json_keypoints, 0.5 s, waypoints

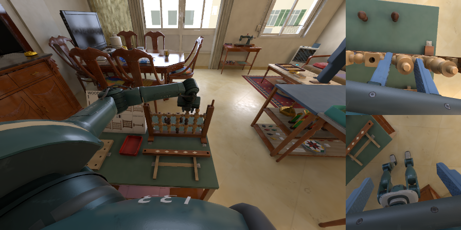R 393 -138 590, 0 0 -100, 0 -100 0, 110. L 600 242 246, 39 16 -91, 35 -94 -1, 38. Base. Head 31 41. Camera 102 44 662, 65 39 -65, 52 -86 0
{"right": {"points": [393.1, -137.8, 710.1, 393.1, -72.8, 590.1, 393.1, -202.8, 590.1]}, "left": {"points": [553.7, 223.3, 354.6, 610.4, 214.9, 245.2, 590.2, 269.5, 246.0]}, "base": [0.0, 0.0, 0.000], "head": [0.541, 0.707]}

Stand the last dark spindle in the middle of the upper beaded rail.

{"right": {"points": [393.2, -137.9, 709.2, 393.3, -72.9, 589.3, 393.3, -202.9, 589.2]}, "left": {"points": [486.2, 221.3, 389.7, 543.7, 218.1, 280.4, 518.1, 271.0, 281.2]}, "base": [-0.2, 0.1, 0.000]}
